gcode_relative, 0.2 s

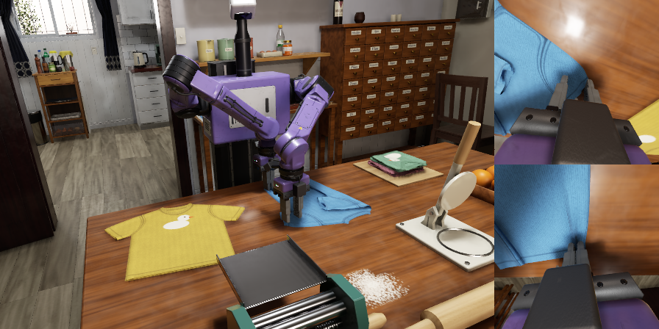R 333 -28 15, 0 0 -100, 20 -98 0, 5. L 579 -61 28, 0 1 -100, 20 -98 -1, 34. Base. Camera 1381 -471 531, -88 31 -35, 35 94 -5

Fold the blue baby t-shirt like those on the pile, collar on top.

T1 G91 G1 X0.0 Y0.0 Z0.0 A0.0 B0.0 C0.0 S6.8
T2 G91 G1 X-2.2 Y3.8 Z-1.3 A0.0 B0.0 C0.0 S34.7
